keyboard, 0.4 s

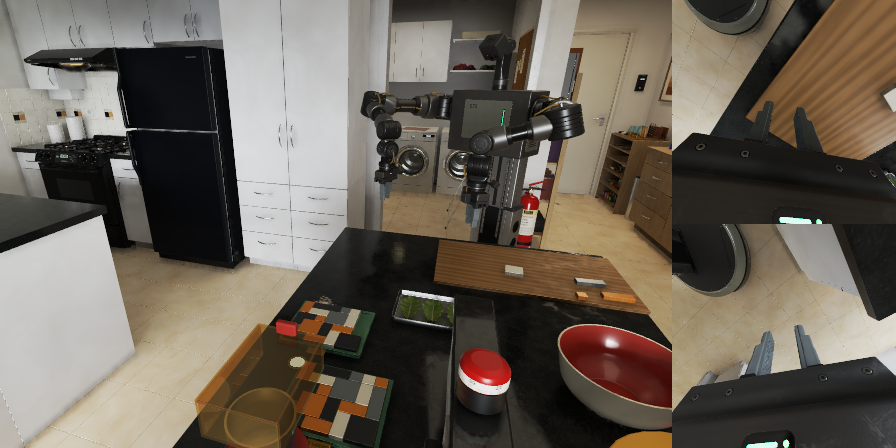R 216 482 1576, 0 100 0, -66 0 -75, 30. L 488 482 1257, -1 100 0, 15 0 -99, 30. Base. Camera 1496, 0 36 93, 100 0 0

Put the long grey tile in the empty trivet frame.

R> s1 B 99 10 12.2
